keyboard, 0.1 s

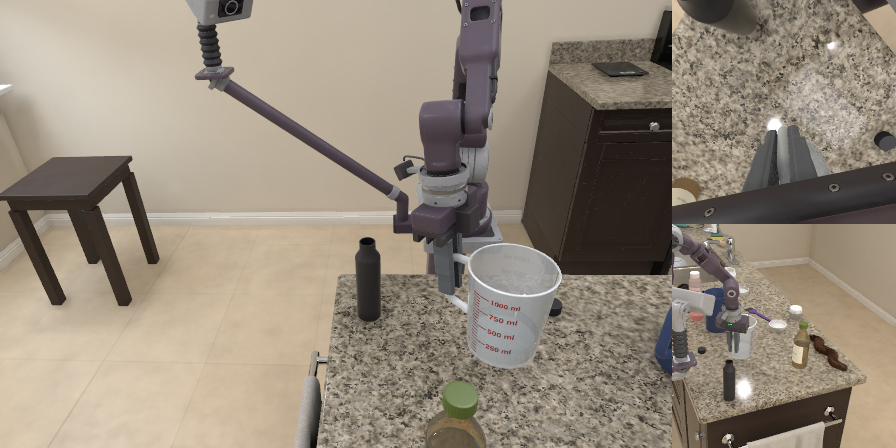R 152 471 588, 10 99 -9, 64 0 77, 12. Camera 1503, -3 52 86, 100 6 0

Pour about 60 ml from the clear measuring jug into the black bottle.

> x11
